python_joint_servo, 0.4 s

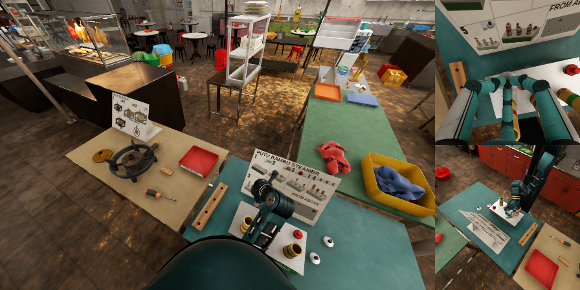R joints 39 5 129 36 -95 129, 413 -181 216, 23 -16 -96, -90 -41 -15, 10, tips 0 -13 152, 12 7 151, -12 7 151. Torso joints 734. Base. Camera 110 5 870, 69 4 -72, 6 -100 0
arm.servo_j([0.674, 0.086, 2.250, 0.621, -1.655, 2.252])
arm.gripper.move(0.010)
arm.move_thumb(0.000, -0.013, 0.152)
arm.move_index(0.012, 0.007, 0.151)
arm.move_middle(-0.012, 0.007, 0.151)
torso.move(0.734)
base.move(0.000, 0.000, 0.000)

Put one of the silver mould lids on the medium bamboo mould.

arm.servo_j([0.972, 0.062, 2.403, 0.689, -1.803, 2.296])
arm.gripper.move(0.000)
arm.move_thumb(0.000, -0.003, 0.147)
arm.move_index(-0.002, -0.001, 0.144)
arm.move_middle(0.000, 0.000, 0.143)
